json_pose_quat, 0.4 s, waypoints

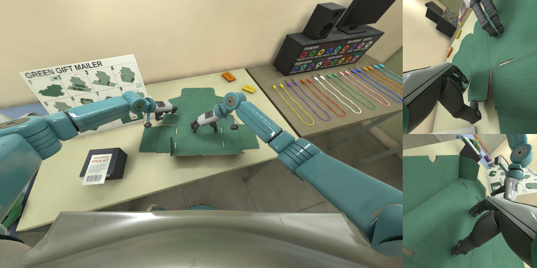R 506 -17 16, 7 2 -100, 0 100 2, 90, tips 15 -7 124, 21 98 125, 4 99 125. L 594 182 19, 23 11 -97, -57 82 -4, 31, tips 14 -15 108, 16 -78 108, 6 -44 74. Base. Head 0 57. Camera 129 2 566, 54 0 -84, 0 -100 0
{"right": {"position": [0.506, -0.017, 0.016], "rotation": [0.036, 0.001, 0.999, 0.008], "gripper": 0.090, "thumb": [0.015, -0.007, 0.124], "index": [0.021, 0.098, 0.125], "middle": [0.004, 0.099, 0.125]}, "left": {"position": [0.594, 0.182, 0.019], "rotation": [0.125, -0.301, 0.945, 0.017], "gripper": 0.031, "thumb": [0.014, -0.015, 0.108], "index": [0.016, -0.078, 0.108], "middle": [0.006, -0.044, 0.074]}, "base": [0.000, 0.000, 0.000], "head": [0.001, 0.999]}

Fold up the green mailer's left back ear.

{"right": {"position": [0.503, -0.023, -0.006], "rotation": [0.024, 0.006, 1.000, 0.002], "gripper": 0.074, "thumb": [0.021, 0.008, 0.126], "index": [0.020, 0.098, 0.125], "middle": [0.003, 0.090, 0.127]}, "left": {"position": [0.596, 0.162, 0.036], "rotation": [0.144, -0.294, 0.940, 0.092], "gripper": 0.027, "thumb": [0.020, -0.018, 0.106]}, "base": [-0.001, 0.000, 0.000]}
